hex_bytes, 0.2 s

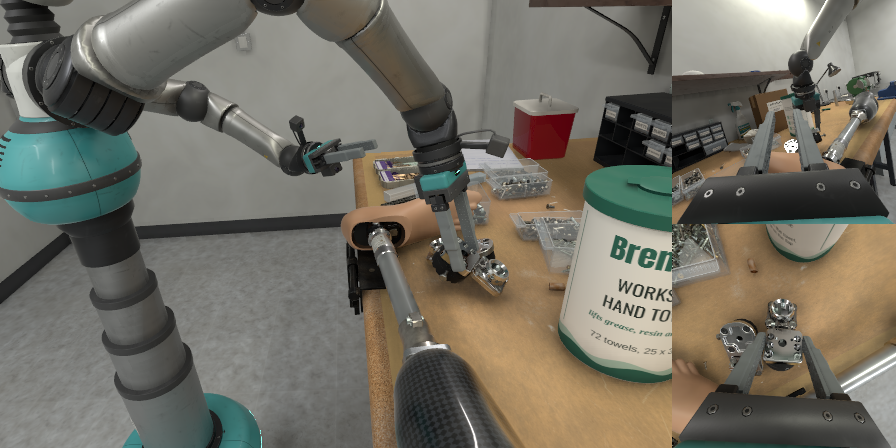R 170 342 540, 25 95 -17, -56 -1 -83, 54. L 36 232 748, 67 -28 -68, -67 16 -72, 26. Camera 1311, -3 46 89, 100 8 0

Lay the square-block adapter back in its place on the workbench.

7D87ED888800800800742800800800800800800ACE
